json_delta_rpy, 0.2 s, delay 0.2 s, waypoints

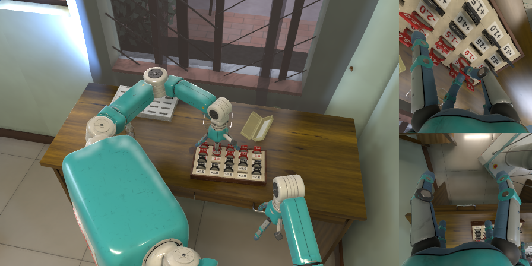R 397 -278 181, 0 0 -100, 0 100 0, 126, tips 0 -73 123, 72 0 123, 0 72 123, -72 0 123. L 467 146 85, 0 0 -100, -63 -78 0, 0, tips 0 6 123, 85 0 118, 0 -7 123, -81 0 120. Base. Camera -80 -592 1197, 35 56 -75, 85 -53 0

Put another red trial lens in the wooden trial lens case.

{"right": {"rotation": {"roll": 0.0, "pitch": -0.1, "yaw": 0.0}, "index": {"index_x": -0.1, "index_y": 0.0, "index_z": 0.0}}, "left": {"position": {"x": 0.3, "y": -0.1, "z": -11.4}, "rotation": {"roll": 0.0, "pitch": -0.1, "yaw": -0.5}, "grip": 0.01, "thumb": {"thumb_x": 0.0, "thumb_y": -6.6, "thumb_z": -3.8}, "index": {"index_x": 0.3, "index_y": 0.0, "index_z": 0.1}, "middle": {"middle_x": 0.0, "middle_y": 9.7, "middle_z": -5.7}, "ring": {"ring_x": -3.9, "ring_y": 0.0, "ring_z": -3.1}}, "base": {"forward": 0.1, "left": 0.0, "turn_left": 0.0}}
